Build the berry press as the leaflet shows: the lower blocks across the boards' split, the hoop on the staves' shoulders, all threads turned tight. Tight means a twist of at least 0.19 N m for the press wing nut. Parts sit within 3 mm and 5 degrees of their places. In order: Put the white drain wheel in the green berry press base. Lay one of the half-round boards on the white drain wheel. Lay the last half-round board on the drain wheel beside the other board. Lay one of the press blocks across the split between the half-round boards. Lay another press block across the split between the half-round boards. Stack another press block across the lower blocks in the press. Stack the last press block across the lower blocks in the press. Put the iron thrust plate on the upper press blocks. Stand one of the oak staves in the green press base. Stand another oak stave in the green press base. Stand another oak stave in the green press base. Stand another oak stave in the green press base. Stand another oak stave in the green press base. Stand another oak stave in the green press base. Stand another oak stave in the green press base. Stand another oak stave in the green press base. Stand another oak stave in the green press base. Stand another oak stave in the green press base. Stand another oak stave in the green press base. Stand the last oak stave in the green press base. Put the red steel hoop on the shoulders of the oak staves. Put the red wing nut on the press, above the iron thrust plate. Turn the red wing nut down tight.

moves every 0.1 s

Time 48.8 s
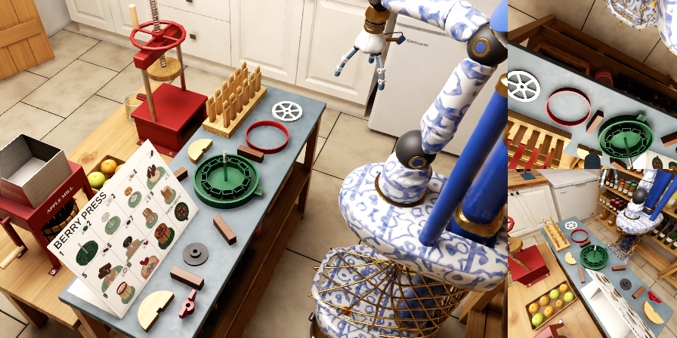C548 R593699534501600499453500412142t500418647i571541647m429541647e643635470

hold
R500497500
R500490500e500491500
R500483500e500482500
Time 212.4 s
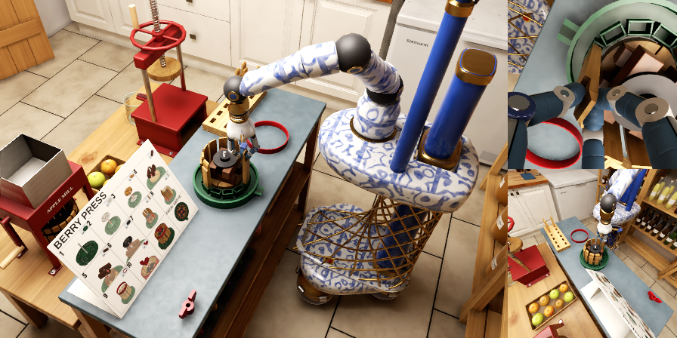C548 R500749490509600497408510538004t500485646i505504646m494505645e567650483

R500504500
R500505500
R500505500
R500503500
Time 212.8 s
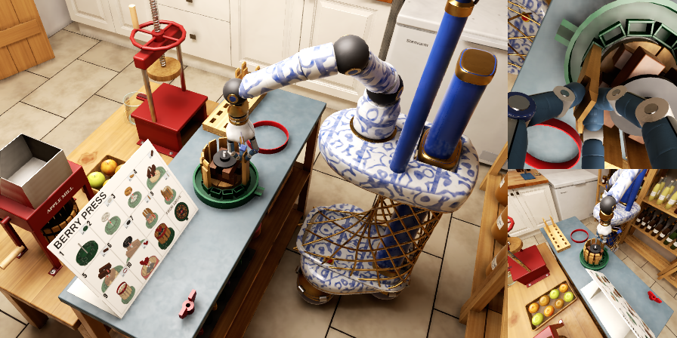C548 R500751490509600497408510538004t500485646i505504646m494505645e566651483

hold
hold
R501506499t500508496i492495495m508495495
R502512497t500503499i497498498m503498498
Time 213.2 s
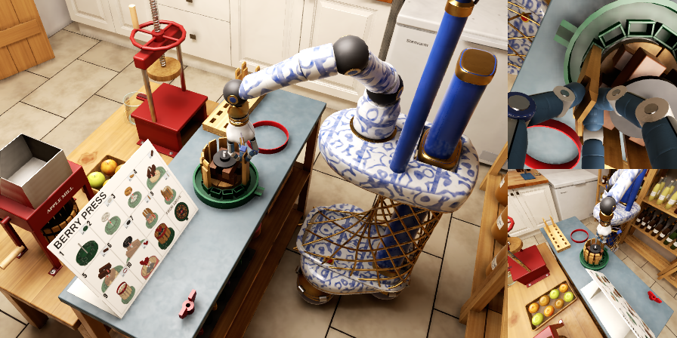C548 R501752490509600497408509538004t500485646i505504646m494505645e566651482

R501512498t500499500i501500500m499500500
R500509500t500499500i501501500m499501500
Rt500499500i502501500m498501500
R500501500t500498500m498501500
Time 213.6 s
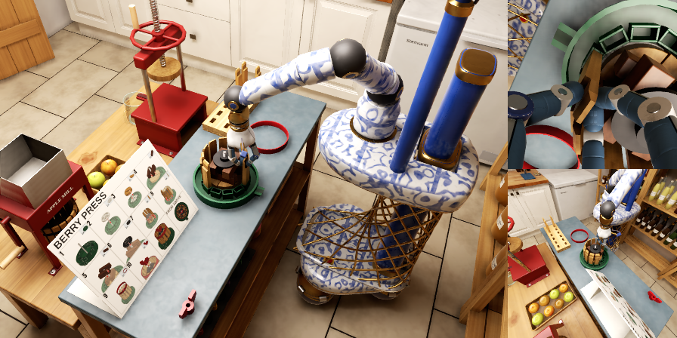C548 R501756489509600497408510538008t500483647i507505646m492506646e565653482

Rt500496500i504502500m496502500
Rt500493499i511505500m492504500
Rt500496500m492504501
Rt500499500
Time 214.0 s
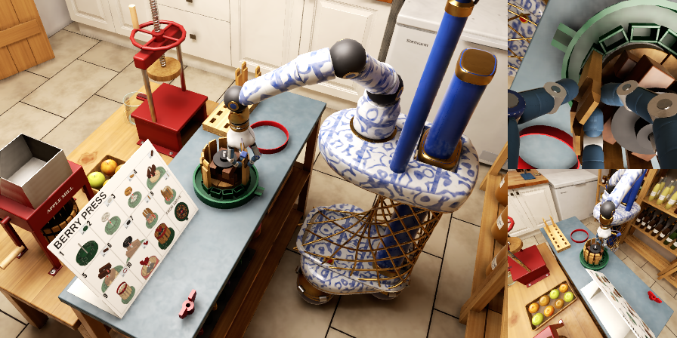C548 R501756489509600497408509538022t500477646i515509646m486509646e565653482

R500496500t500499500i505503501m494503501
R501480500i504502501e508493501
R501464502e513486505
R500457511m498501500e512483511
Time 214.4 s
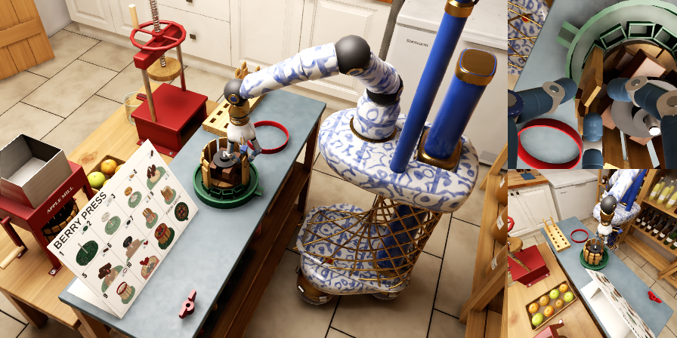C548 R501748490509600497408509538030t500476646i520512647m480512647e568649483

R499458523e508483516
R498470539e501487519
R497483552500501500500e493492521
R497495559e487497521
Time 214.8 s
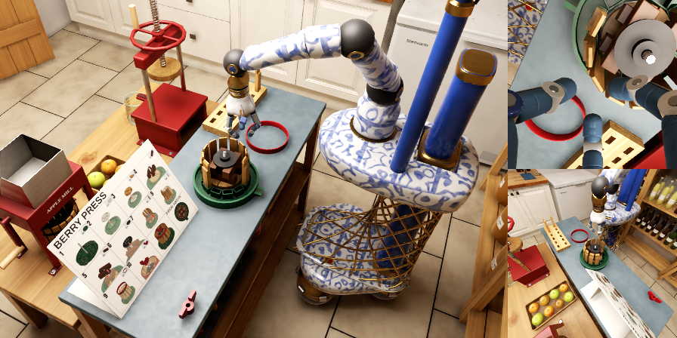C548 R500735505508600496408509538032t500476646i521512647m479512647e569643491

R497503561500501499500
R497508560501502499500
R496509561
R496509561501501500500
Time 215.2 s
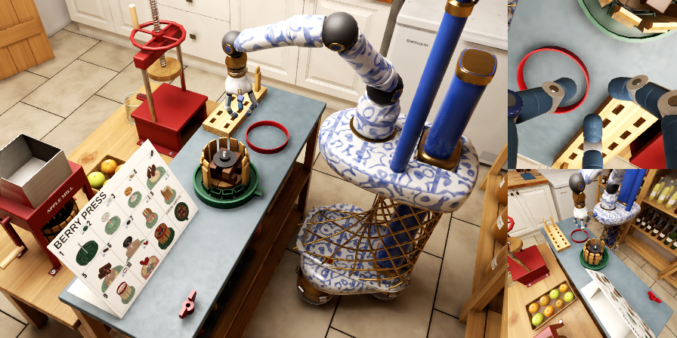C548 R497737532509600496409510540032t500476646i521512647m479512647e560645501

R496508560e477512524
R495507560501502500500e477514526
R495506560e478515530
R495505560e479516533
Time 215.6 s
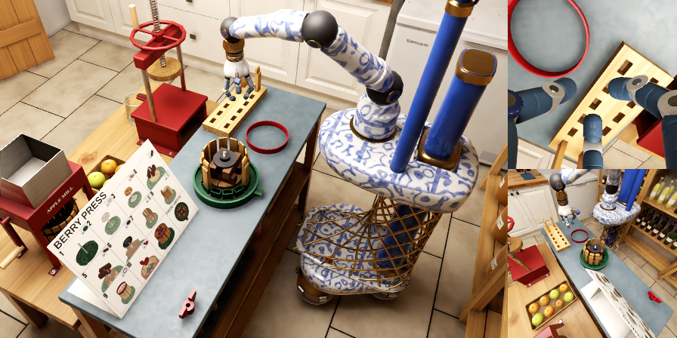C548 R495741559509599496410510542032t500476646i521512647m479512647e549651514

R495505560500501501500e480518536
R495505561501502501500
R496505561
R497504560501501500500
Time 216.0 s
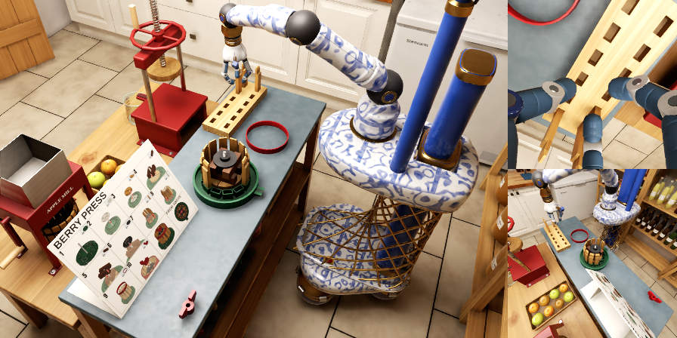C548 R492743586509600496411510544032t500476646i521512647m479512647e541660531

R496505559
R497507556500501501500
R498509549500501501500
R498511536
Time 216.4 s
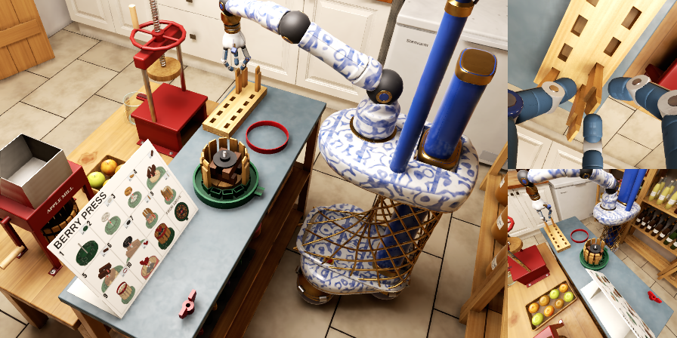C548 R491746610509599495411510545032t500476646i521512647m479512647e538672553

R498512523
R499508511
hold
hold
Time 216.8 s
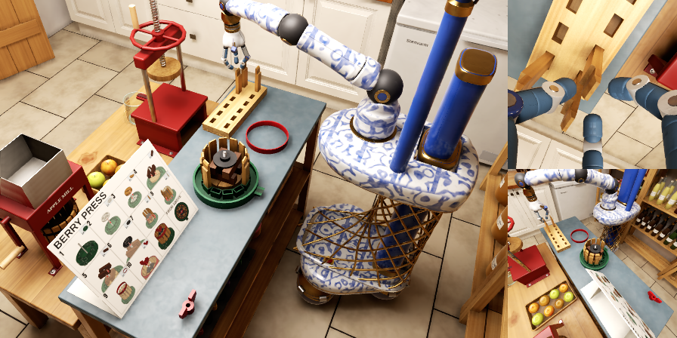C548 R490749617509600495411510545032t500476646i521512647m479512647e538677559

hold
R500511501t500503500i497498500m503498500
R500523503t500505500i495497500m504497500e494514501
R500524503m504497500
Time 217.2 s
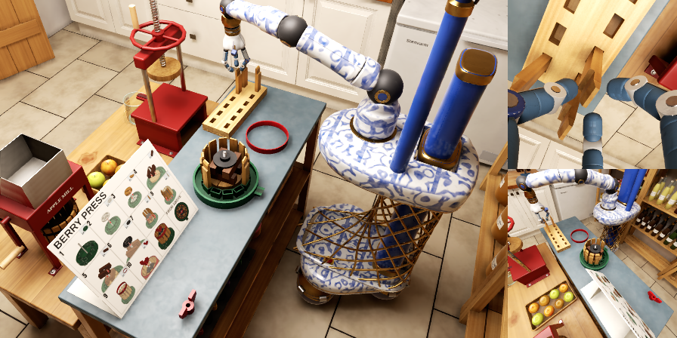C548 R490754617508600495411510545027t500479646i519511647m481511647e537680559

R500517501t500505500i495497500m505497500
R501508499t500505500i495497500m505497500
Rt500505500i495497500m505497500
R500499500t500505500i495497500m505497500
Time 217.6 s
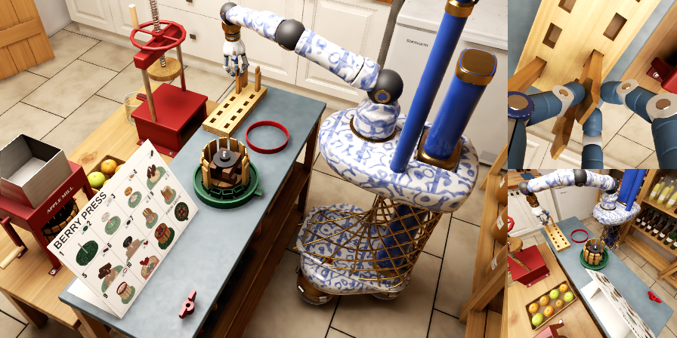C548 R490759617508600495411509545015t500485647i513508647m486508647e536682559

Rt500503500i495497500m505497500
R500499500t500499500i499499500m505497500
Ri500500499m506496499
Rt500500499m506496499
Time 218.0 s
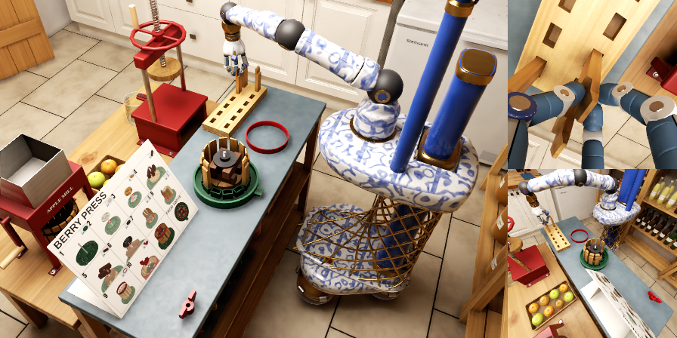C548 R490759617508600495411509545010t500484647i511507647m491506648e537682559

R500498500t500506498i495496498m503497498
R500495500t500510496i490494496m505496496
R501482500500501499500t500512494i487492493m508494493
R501467498t500511495i491493494m508493494
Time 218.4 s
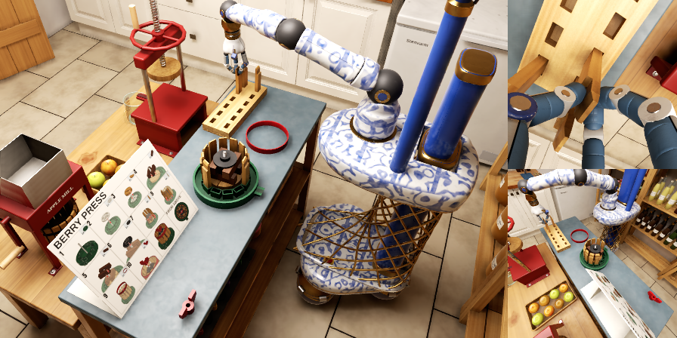C548 R490755617509600496412510546005t500486647i506506646m493505646e537680559

R503457489499503500500i493493495
R505454477500505500500t500509496m508492494
R508464461500506500500
R511477448500507500500
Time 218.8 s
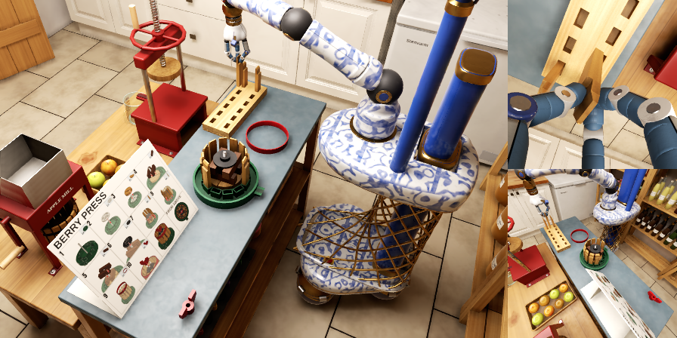C548 R492738607508600495415509551004t500486647i506505646m493505646e540666549

R513488442500507500500i494492496m507492495e510466445
R513496440499507500500e512472447
R513501439499508499500
R514503439500508499500
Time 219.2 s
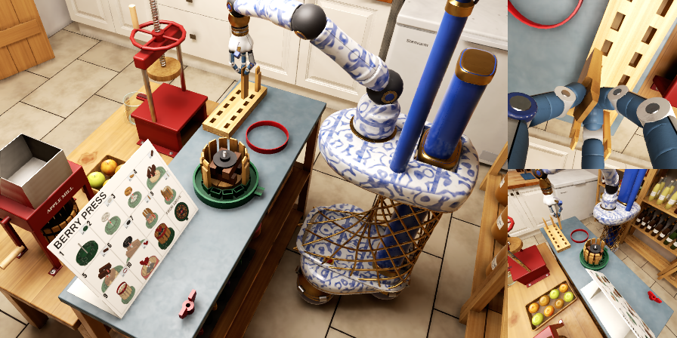C548 R498735581507600494421509560004t500485647i506505646m493504646e546652526

R514505438500508499500
R513505438499508499500
R513505439499508500500t500510495i495492495m506492495e525487464
R513505439499508500500e526489465
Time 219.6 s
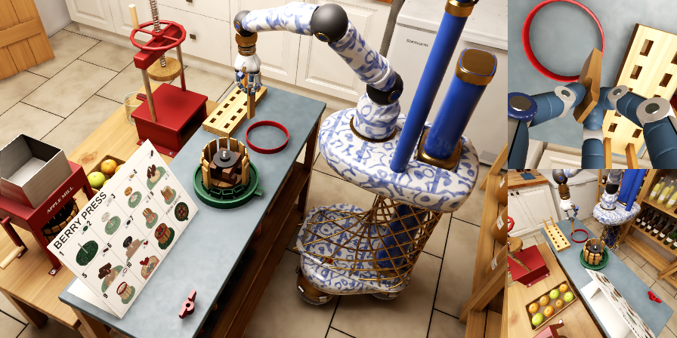C548 R505737555506600494429509570004t500485647i506505646m493504646e558644509

R513505439499508500500
R512505440499507499500
R511505440499506499500
R510505439500505500500e525496475
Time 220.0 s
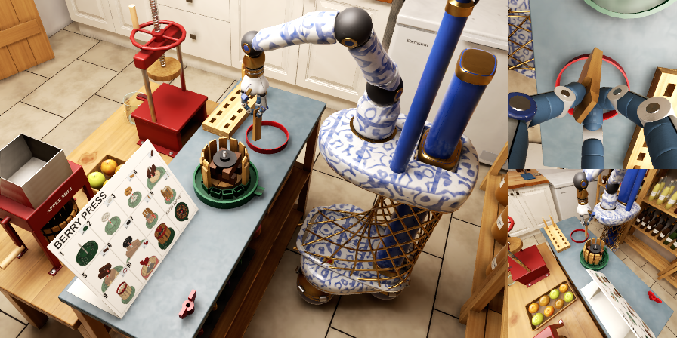C548 R511739528506600493437509577004t500485647i506505645m493504646e570640497

R509504438499503500500i496491496m505492495e524499475
R507505439
R504506439
R500506440
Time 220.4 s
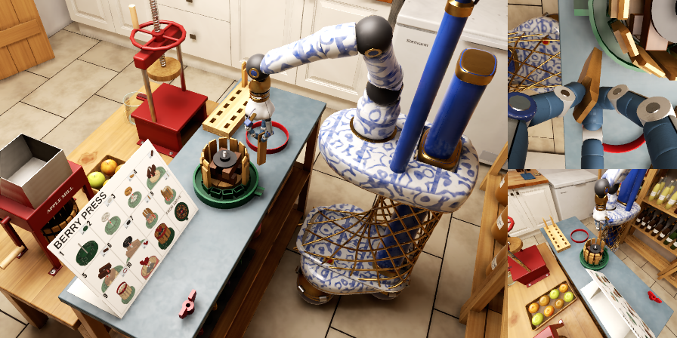C548 R514742501506600493439509579004t500485647i506504645m493504646e580640486

R491506444e502514477
R480507453e492520477
R469508471
R463508489
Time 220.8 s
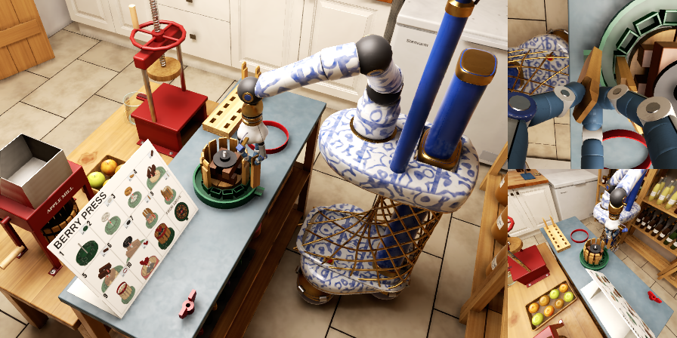C548 R507745480507600493439509579004t500485647i506504646m493504646e577648477

R469507500
R480506504
R489504505
R494502504
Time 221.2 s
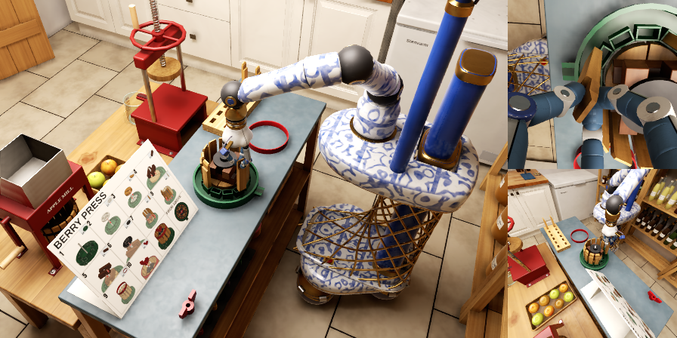C548 R498748480507599493439510579004t500485647i506504646m493504646e568654477

hold
R499499501500500501500
R500499500
Rt499512494i497491496m504492496
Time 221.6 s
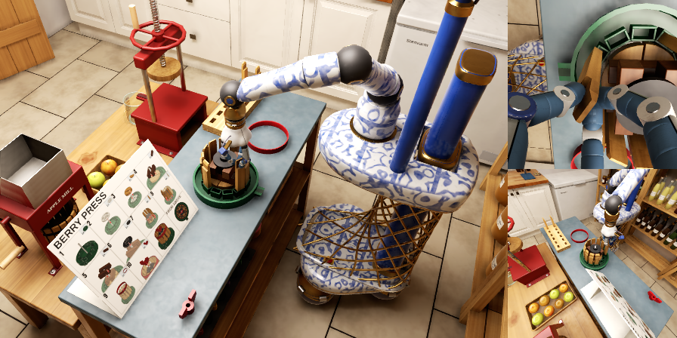C548 R497748481506600492439510579004t500485647i506504646m493504646e568654477

R500500501
R499500503
R498501504
R498501505
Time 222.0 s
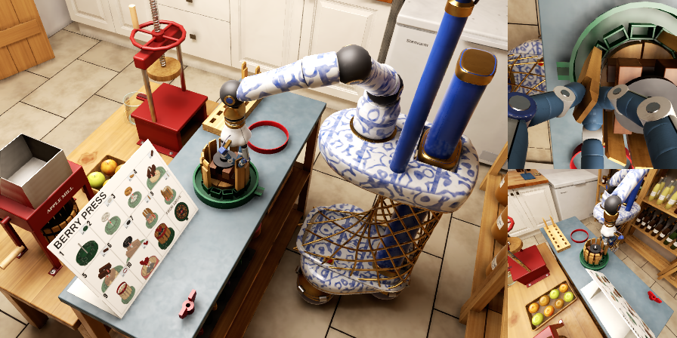C548 R496748482506600492439510579004t500485647i507504645m493504646e567654477

R498501505
R499503503
R500505501
R500506500
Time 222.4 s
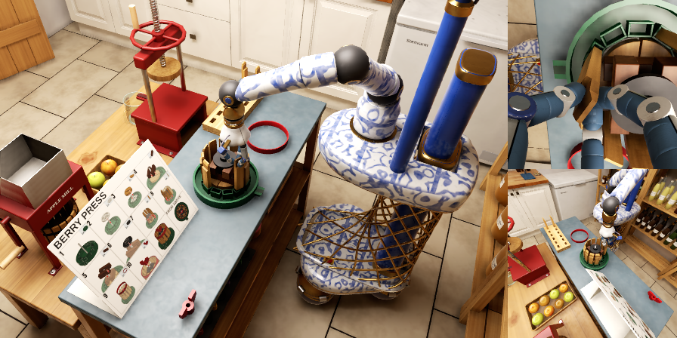C548 R496750483506600492439510579004t500485647i507504645m493504646e566655478

R500505500
R500504500
hold
hold
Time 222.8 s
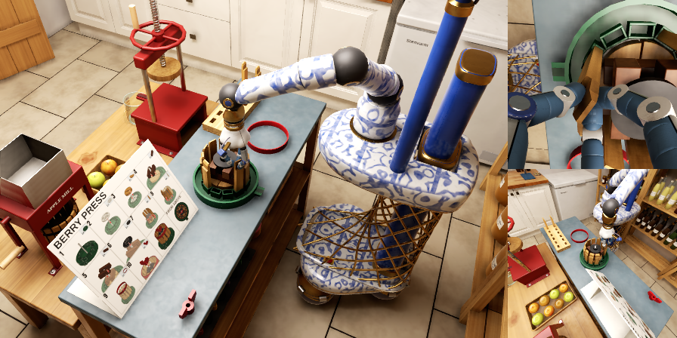C548 R496751483506600492439510579004t500485647i507504645m493504646e566656478

R501500500t499511495i496494497m505494497
R500506500t500505498i499496499m502497499
R499511499t500499500i501500500m500500499
R499511499i501500500m499500500e497508495
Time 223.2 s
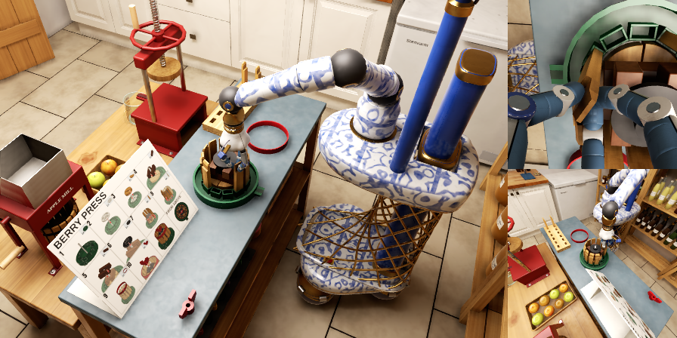C548 R496755483506600492439510579006t500483647i507505646m493505646e565657477

R500508500t500499500i502501500m498501500
R500505500t500499500i502501500m498501500
Rt500497500i503502500m497501500
Rt500493499i509505500m491505500
